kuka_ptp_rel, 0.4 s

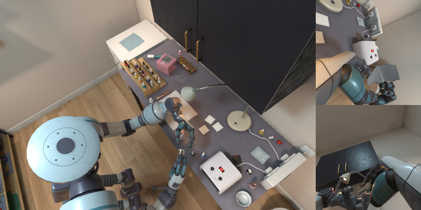R joints 13 23 -15 127 -1 23 59, 531 -50 189, 56 83 5, 40 -32 86, 24, tips 22 36 153, 33 81 154, 9 80 154. L joints 49 18 -7 112 88 -94 67, 589 30 198, -57 -82 -5, -68 43 59, 50, tips 21 -22 153, 34 -93 155, 10 -93 155. Torso joints 392. Base. Camera 473 -366 1339, 5 53 -85, 93 -34 -16

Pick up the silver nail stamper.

R: PTP_REL {A1 2.75, A2 5.92, A3 0.43, A4 2.87, A5 0.52, A6 -12.12, A7 2.06}
R: GRIP(8.8)
L: PTP_REL {A1 -0.39, A2 5.52, A3 2.34, A4 3.80, A5 -3.20, A6 -2.41, A7 4.78}
L: GRIP(57.1)
L: SET_thumb({thumb_x 0.2, thumb_y 2.7, thumb_z 0.0})
L: SET_index({index_x -0.6, index_y -3.4, index_z 0.0})
L: SET_middle({middle_x 0.0, middle_y -2.5, middle_z 0.1})
